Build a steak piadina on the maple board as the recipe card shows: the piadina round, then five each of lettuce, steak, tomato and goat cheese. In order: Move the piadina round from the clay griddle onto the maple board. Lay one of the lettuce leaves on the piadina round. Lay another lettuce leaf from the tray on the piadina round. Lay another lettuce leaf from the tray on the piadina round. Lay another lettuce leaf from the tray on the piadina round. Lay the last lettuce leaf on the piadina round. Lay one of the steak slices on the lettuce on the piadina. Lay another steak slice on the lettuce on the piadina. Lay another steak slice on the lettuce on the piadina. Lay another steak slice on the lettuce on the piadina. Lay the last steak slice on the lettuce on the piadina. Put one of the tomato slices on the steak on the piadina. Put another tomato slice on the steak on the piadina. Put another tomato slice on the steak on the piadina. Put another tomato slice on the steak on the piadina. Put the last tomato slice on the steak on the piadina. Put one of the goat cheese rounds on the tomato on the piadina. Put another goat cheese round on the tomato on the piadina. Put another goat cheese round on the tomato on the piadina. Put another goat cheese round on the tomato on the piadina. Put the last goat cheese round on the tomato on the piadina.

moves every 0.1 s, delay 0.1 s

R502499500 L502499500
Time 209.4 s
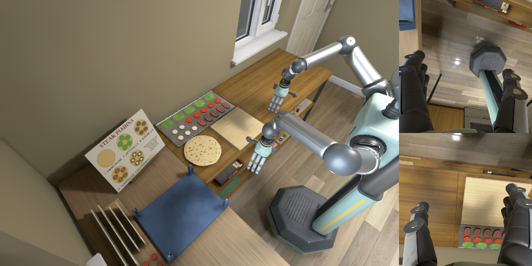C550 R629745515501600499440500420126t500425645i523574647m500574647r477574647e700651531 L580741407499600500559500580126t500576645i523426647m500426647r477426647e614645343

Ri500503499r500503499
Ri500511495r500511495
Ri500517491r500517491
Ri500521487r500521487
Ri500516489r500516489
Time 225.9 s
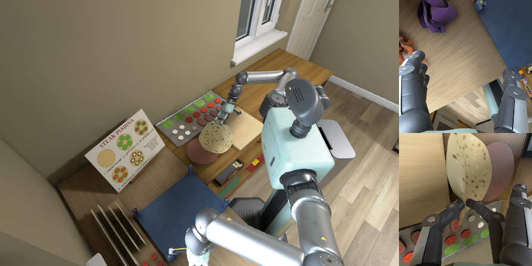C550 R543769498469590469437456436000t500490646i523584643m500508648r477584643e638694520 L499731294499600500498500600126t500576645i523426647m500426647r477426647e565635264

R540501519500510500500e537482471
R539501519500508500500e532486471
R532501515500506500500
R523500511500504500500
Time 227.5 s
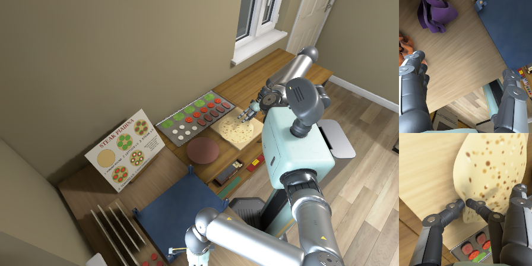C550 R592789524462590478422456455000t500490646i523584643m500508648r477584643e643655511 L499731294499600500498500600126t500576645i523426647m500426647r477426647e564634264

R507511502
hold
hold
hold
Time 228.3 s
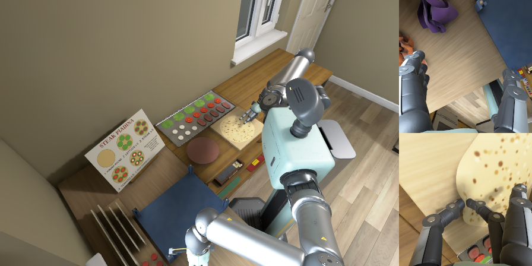C550 R596794527463590477424456452000t500490646i523584643m500508648r477584643e641659514 L499731294499600500498500600126t500576645i523426647m500426647r477426647e564634264

R505500514500494500500
R504499509500495500500
R502499504
hold
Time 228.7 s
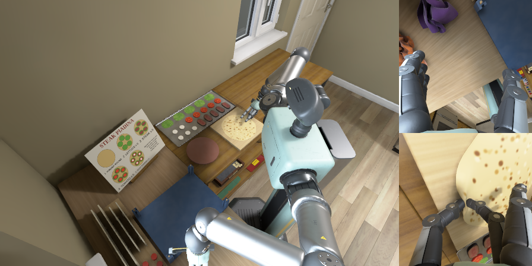C550 R598794533466590473429456445000t500490646i523584643m500508648r477584643e637660517 L499730294499600500498500600126t500576645i523426647m500426647r477426647e564634264

R501499500
hold
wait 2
R502500499
hold
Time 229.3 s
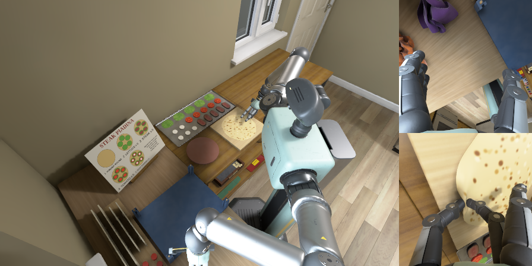C550 R598794534466590473429456445000t500490646i523584643m500508648r477584643e636660517 L499730294499600500498500600126t500576645i523426647m500426647r477426647e564634264

hold
hold
R501499500502500499500t500511494i500503498m500482491r500503498
R501499500503500496500t500500497i500512492m500496496r500512492
R501499499505500494500t500487499i500517487m500512499r500517487
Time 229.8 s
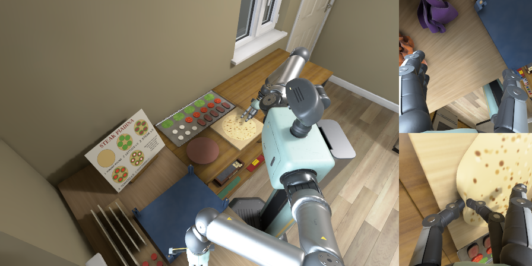C550 R598794534466591474429458444000t500490646i523584643m500508648r477584643e636660517 L499730294499600500498500600126t500576645i523426647m500426647r477426647e564634264

R501499499507500492500t500484499i500515489m500517499r500515489
R502499500509500489500t500484500i500508494m500518500r500508494
R503500501510500487500t500490500m500510500
R505500503510500487500t500493500i500504496m500504500r500504496
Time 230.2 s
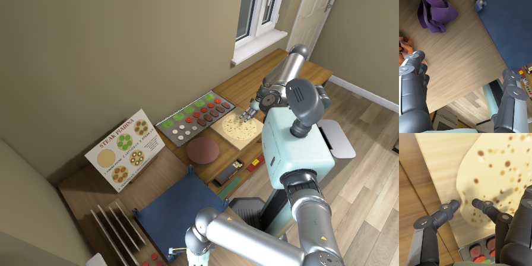C550 R599794534478596483424473441026t500478645i523598633m500521646r477598633e633655517 L499730294499600500498500600126t500576645i523426647m500426647r477426647e564634264

R506500504510500487500t500495500
R507500505508500490500t500499500i500503497r500503497
R509499505505500494500t500501500
R510499506
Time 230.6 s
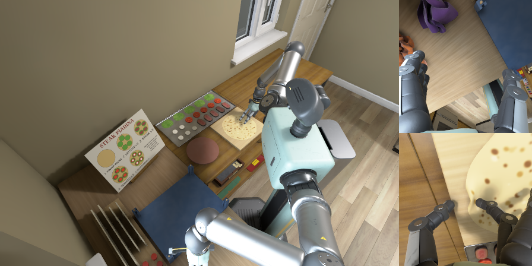C550 R601795536496600497421495439036t500471645i523601630m500525646r477601630e628653519 L499731294499600500498500600126t500576645i523426647m500426647r477426647e564634264

R509498506
R506492504
R503484502
R498476502500499500500
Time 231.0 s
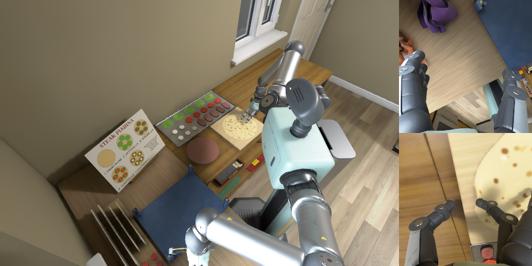C550 R604793539498600499421498439035t500473645i523602629m500526646r477602629e628651518 L499730294499600500498500600126t500576645i523426647m500426647r477426647e564634264

R493472505500498500500e504482489
R485471511500496500500e499486493
R479474517500495500500
R478480519500495500500
